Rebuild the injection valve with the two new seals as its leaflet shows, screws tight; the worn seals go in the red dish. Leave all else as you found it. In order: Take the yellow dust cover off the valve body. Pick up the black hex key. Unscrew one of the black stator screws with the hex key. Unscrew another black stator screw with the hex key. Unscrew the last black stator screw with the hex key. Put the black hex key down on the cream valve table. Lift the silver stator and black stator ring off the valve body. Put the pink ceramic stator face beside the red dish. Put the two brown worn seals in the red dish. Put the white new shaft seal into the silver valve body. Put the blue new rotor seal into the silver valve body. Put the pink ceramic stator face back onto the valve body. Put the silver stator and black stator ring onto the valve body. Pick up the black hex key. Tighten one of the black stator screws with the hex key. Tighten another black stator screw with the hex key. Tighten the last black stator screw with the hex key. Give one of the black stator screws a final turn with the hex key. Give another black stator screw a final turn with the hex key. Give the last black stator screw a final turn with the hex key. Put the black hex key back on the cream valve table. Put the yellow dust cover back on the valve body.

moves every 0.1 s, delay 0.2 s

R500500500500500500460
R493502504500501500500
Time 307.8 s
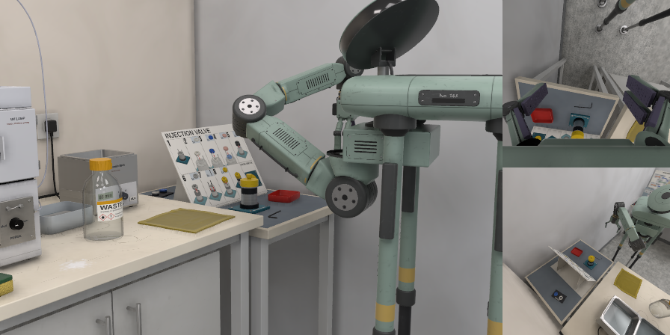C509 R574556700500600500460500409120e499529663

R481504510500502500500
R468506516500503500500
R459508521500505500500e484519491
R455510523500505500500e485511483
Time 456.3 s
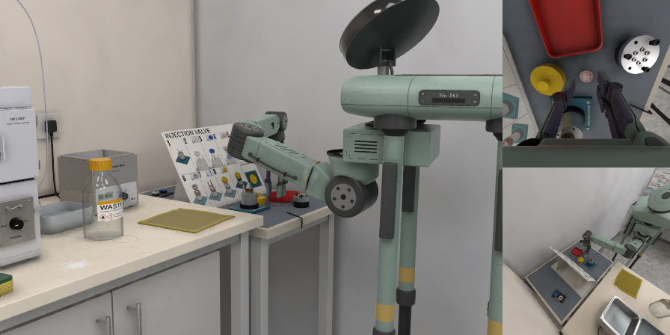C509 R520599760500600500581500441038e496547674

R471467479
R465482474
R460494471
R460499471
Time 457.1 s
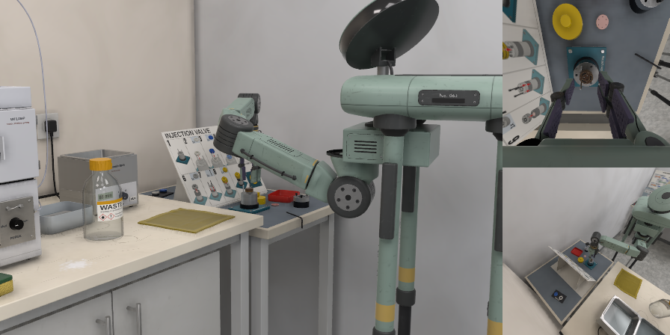C509 R498587744500600501581500441041e488541656

hold
hold
hold
hold
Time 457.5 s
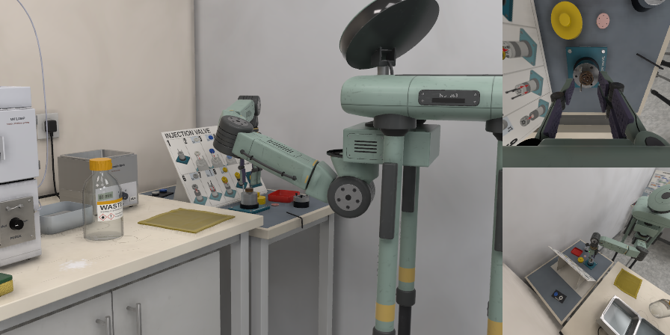C509 R498588744500600500581500441041e488542656

hold
R500510500
R500519500
R499518500
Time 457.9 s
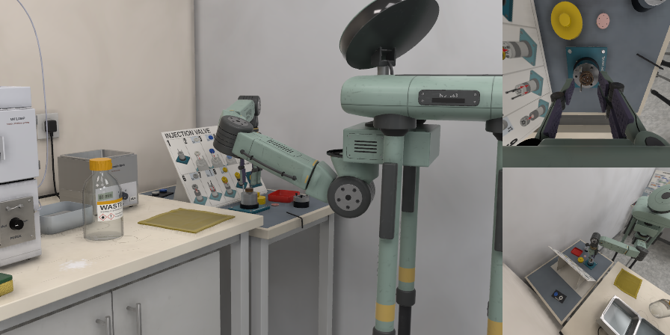C509 R498588745500600500581500441041e488542656

R500510500
R500504500
hold
hold
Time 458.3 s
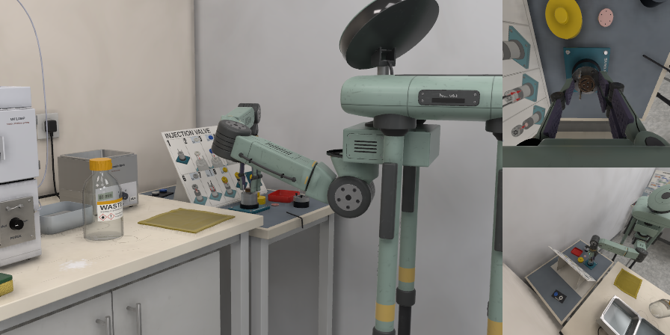C509 R498594744500600500581500441041e486545656

R500500500500500500482
hold
hold
hold
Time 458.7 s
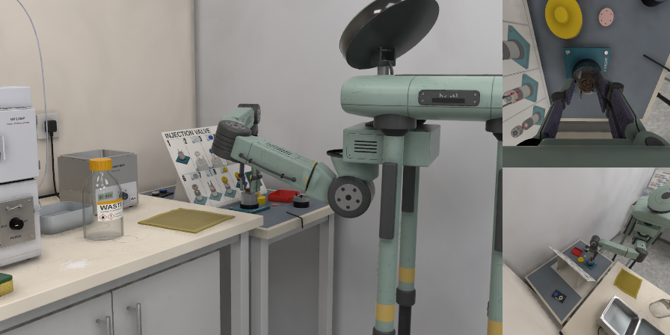C509 R498595744500600500581500441037e486545656

hold
R500500500500500500492
hold
hold
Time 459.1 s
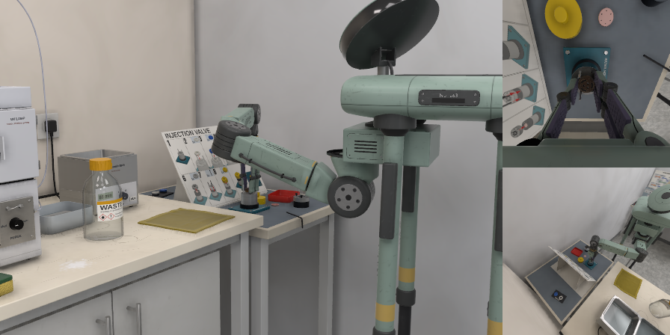C509 R498595744500600500581500441027e486545656

R500500500500500500504
hold
R500494500
R500485500
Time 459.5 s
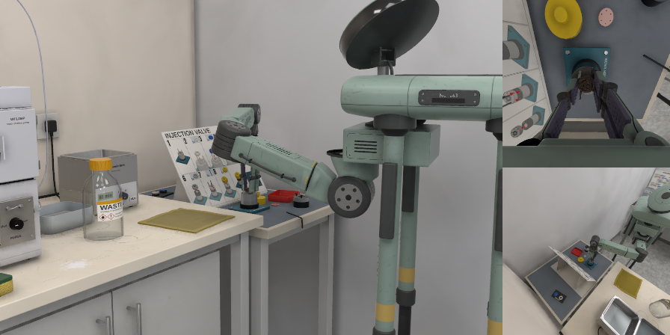C509 R498595744500600500581500441026e486545656

R500478500
R501477500
R507480509
R519487526
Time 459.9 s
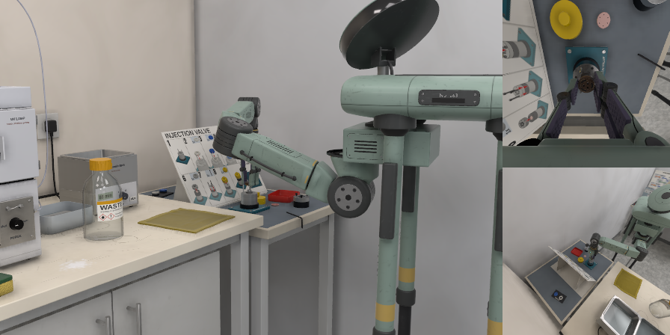C509 R498588744500600500581500441026e487543656

R528495539
R532503544
R532509543
R531513543
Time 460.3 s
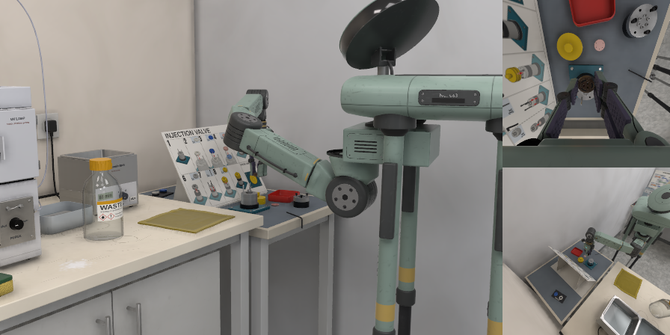C509 R507583756500600499581499441026e494540667

R530515542
R530518541
R527519537
R521519530
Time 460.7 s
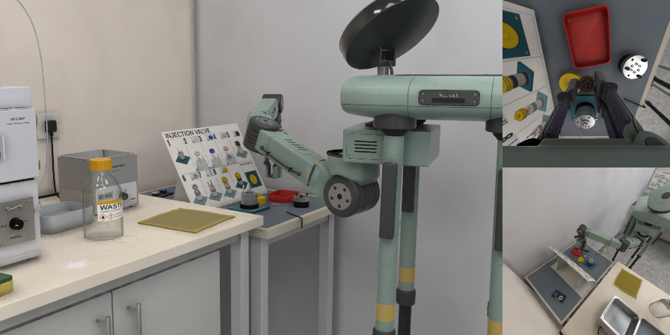C509 R521589775500600499581499441026e507544685

R514516521
R507512511
R502506504
R500503501
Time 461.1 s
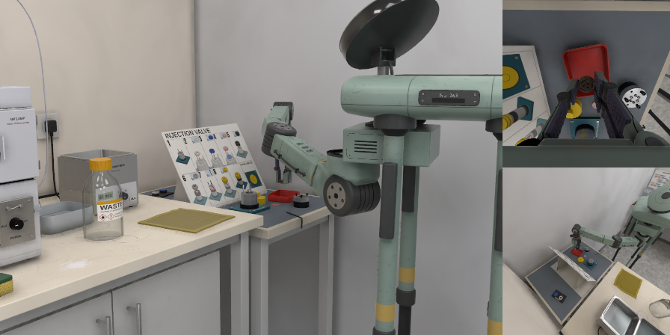C509 R529596786500600500581500441026e521550697

R500501500
hold
hold
hold
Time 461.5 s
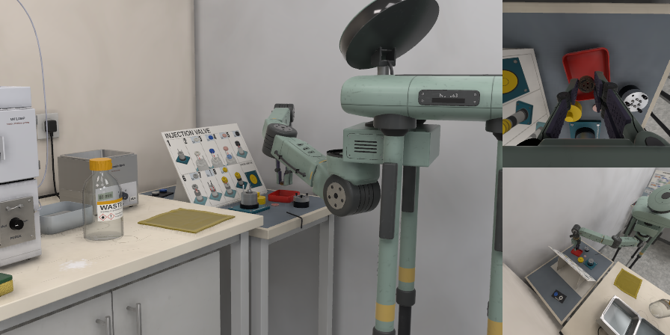C509 R529597786500600500581500441026e521551697

hold
hold
R501510497
R501520494
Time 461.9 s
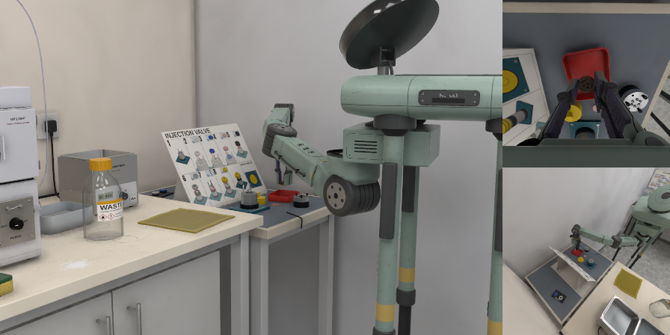C509 R529597786500600500581500441026e521551697

R500526495
R500525498
R501519500
R500510500
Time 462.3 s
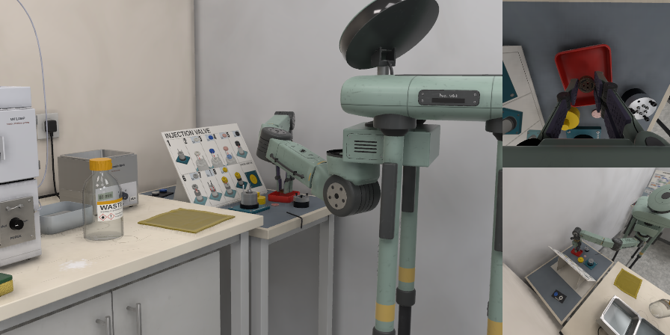C509 R529605784500600500581500441026e517553696

R500504500
R500502500500500500510
hold
hold
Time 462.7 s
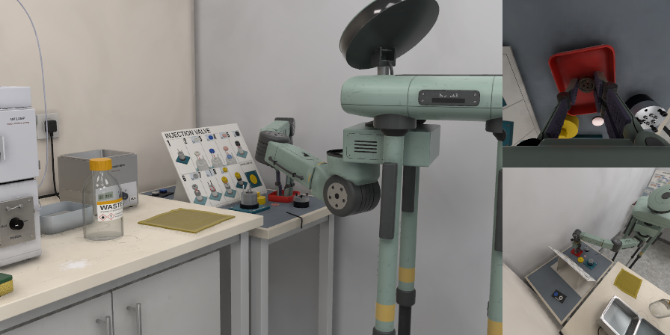C509 R530610784500600500581500441026e516556695

hold
hold
hold
hold
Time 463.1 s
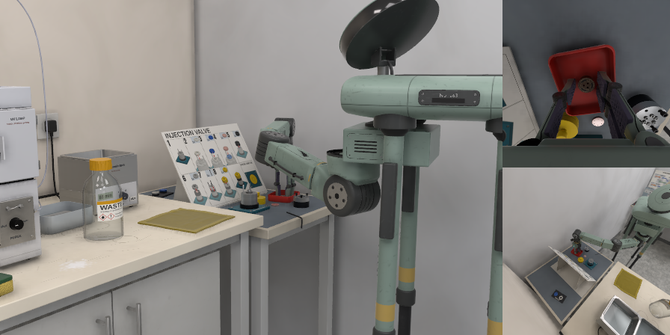C509 R530610784500600500581500441037e516556695

hold
hold
hold
hold
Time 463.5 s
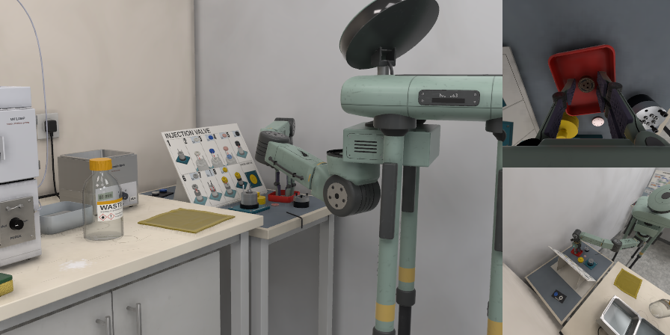C509 R530610784500600500581500441037e516556695

hold
hold
hold
hold
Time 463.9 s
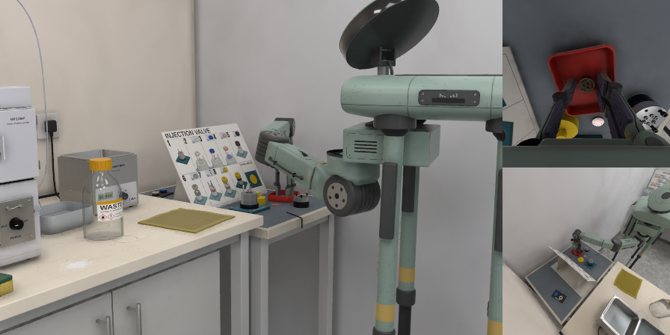C509 R530610784500600500581500441037e516556695

R500483500
R498466498500500500503
R490460488501499500500
R480463477502498501500
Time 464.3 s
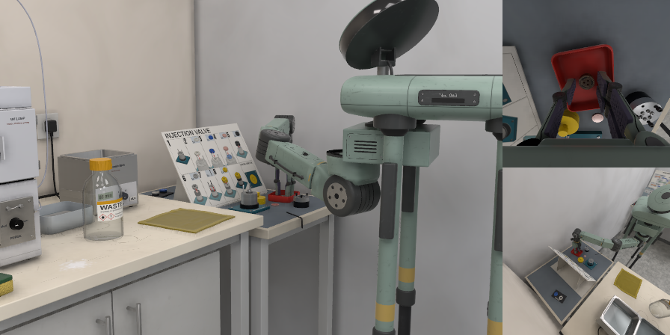C509 R529603784500600500581500441037e517553695

R473467471502497502500
R472469468502497502500
R473471468502497502500
R471471467502497501500
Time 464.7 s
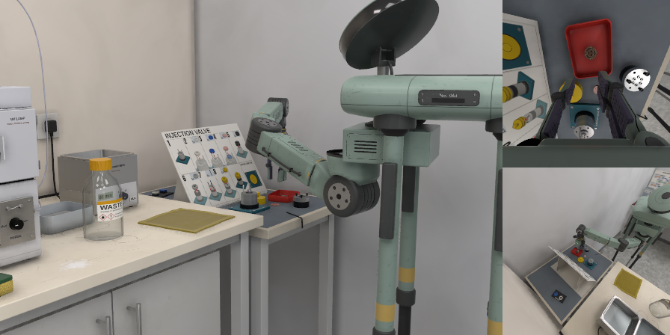C509 R521590775498600503583504444040e509546687

R472472468502498501500
R472473468502498502500
R471474467502497502500
R470475466501497502500e486491467
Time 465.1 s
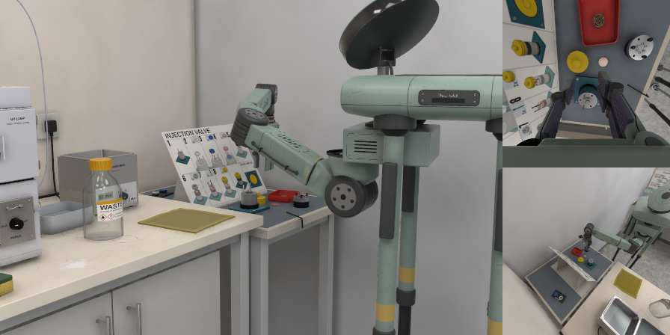C509 R508577761495600507584508447040e499538672

R469476465501497502500e485498468
R469476466502497501500
R469477465502497502500
R470477465502497502500
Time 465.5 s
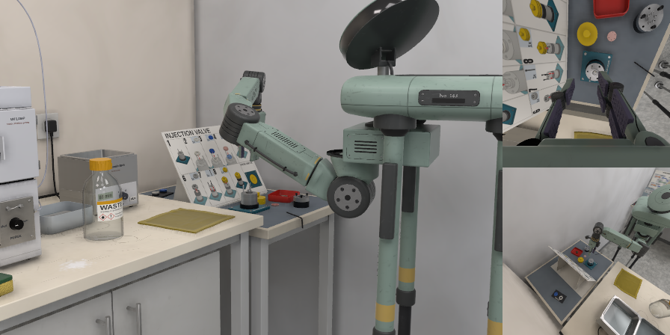C509 R495566746492599510586512451040e492534657

R470477465501497502500
R469477466501497502500
R470477466502497502500
R469477465502497502500
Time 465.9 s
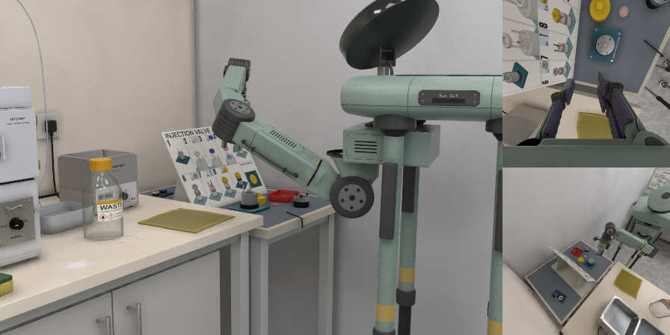C509 R482556731488599513588516455040e488530641

R469477465502498502500
R471478467501498502500
R475481471501497502500
R480485478501498502500
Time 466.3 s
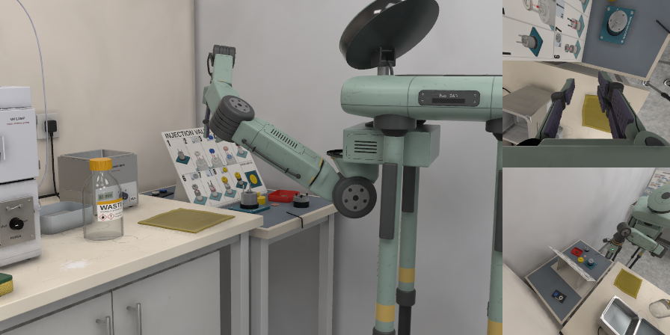C509 R468546716485598516589520459040e488528628

R487491486
R493495492500499501500
hold
hold
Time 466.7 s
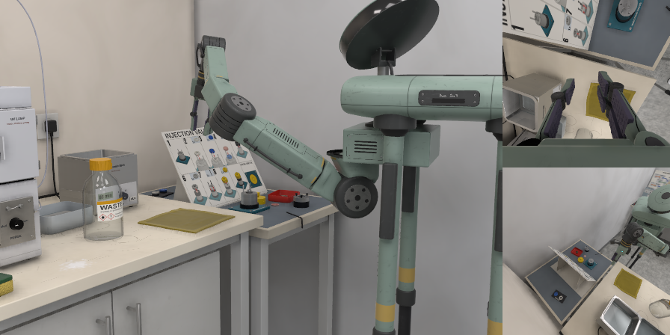C509 R461540708483597517590522462040e488526622

hold
R500499500
R500495500e499497501
R500490500e498492501
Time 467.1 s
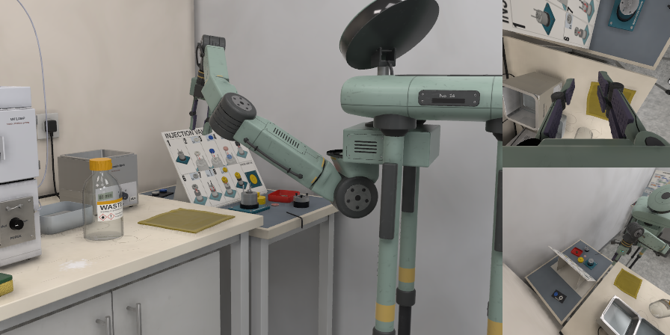C509 R460540708482597517590523462040e489526621

R500489500e499489500
R500493500e500492500
hold
hold
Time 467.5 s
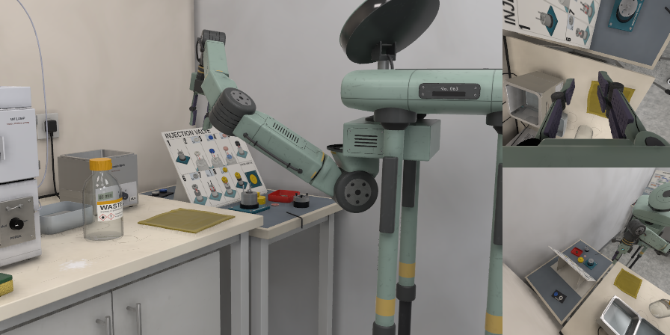C509 R461536708482597517590523462040e488522621

hold
hold
hold
B502500499
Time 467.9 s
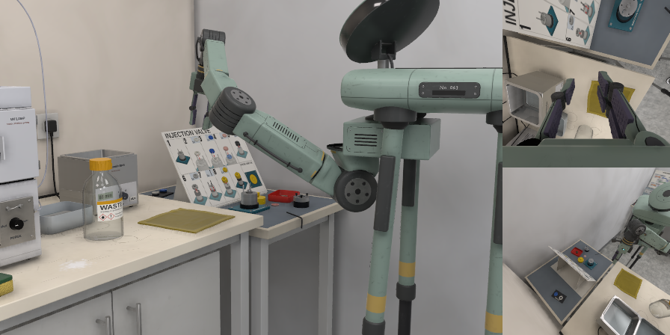C509 R461536708482597517590523462040e488522621

B511499496
B526497490
B541495484
B552494479
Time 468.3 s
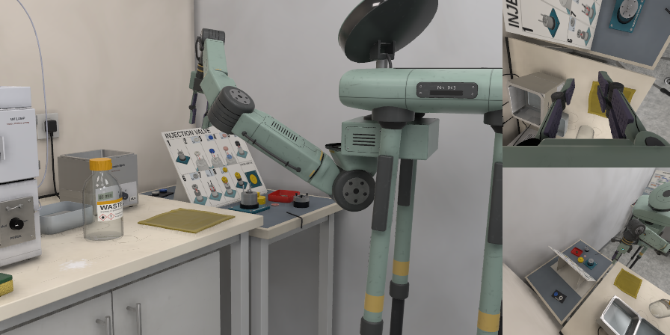C509 R459535710482597517589523462040e487522623

B555494478
B552494479
B545495482
B531497487
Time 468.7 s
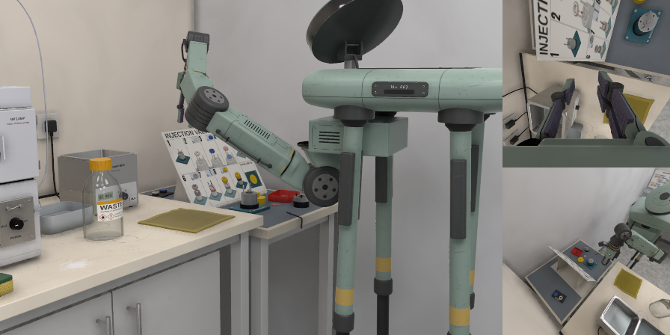C509 R447536731484597518587523456040e471522640

B515498494
hold
B499500500
B500500499
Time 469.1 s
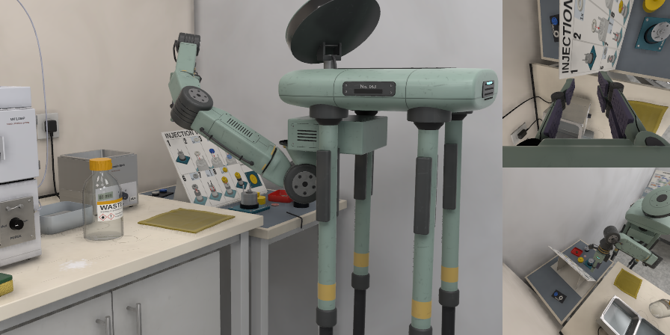C509 R441536743484597518586522453040e460522654

B503500499
B505500498
B506500498
B506499498
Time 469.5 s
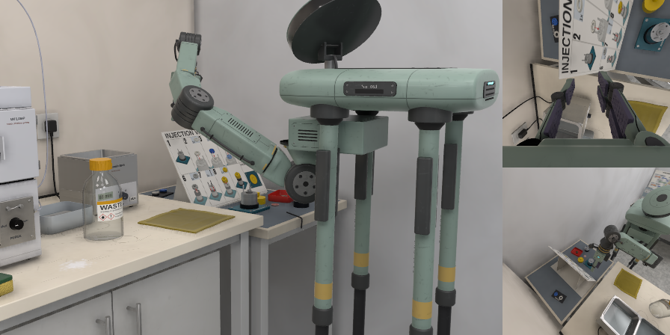C509 R441536743484597518585523453040e460522654

B506499498
B507499497
B508499497
B509499496
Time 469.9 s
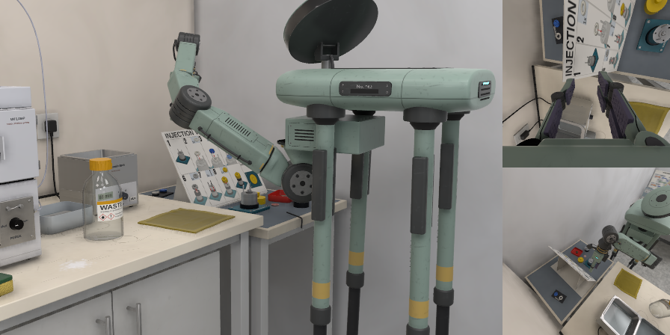C509 R440536745484597518585523453040e458522656

B509499496
B509499496
B510499496
B511499496
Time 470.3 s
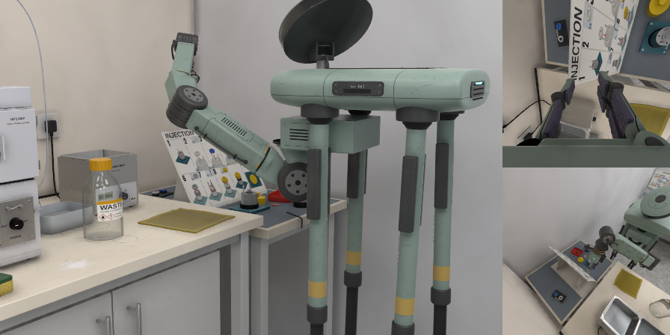C509 R438536749484597519585523452040e456522660

B511499496
B510499496
B510499496
B511499496
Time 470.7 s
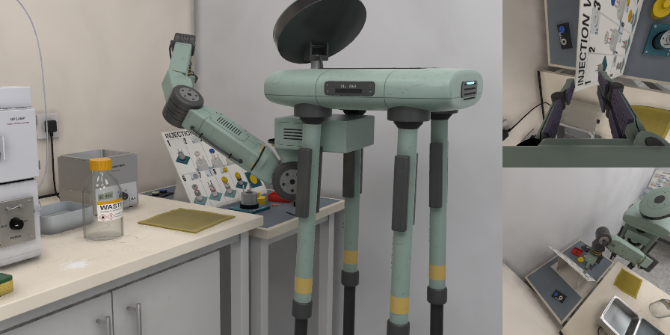C509 R436536754485597519584523451040e453522664

B511499495
B511499495
B510499496
B510499497
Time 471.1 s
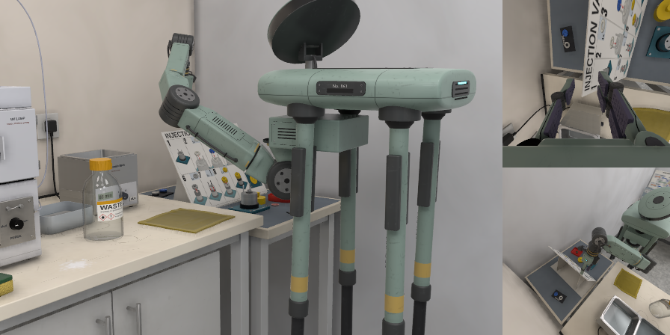C509 R434536758485597519583523449040e449522668

B510499496
B509499496
B508499496
B508500497
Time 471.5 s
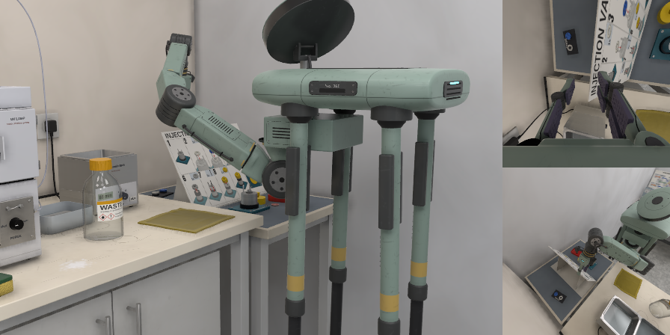C509 R432536763485597519583523449040e446522672

B508500497
B507499498
B505499498
B505499498
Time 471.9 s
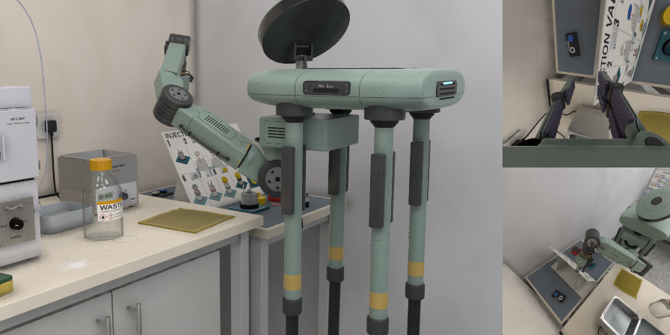C509 R431536766485597519582523448040e444522676

B504500498
B503500499
B502500499
hold
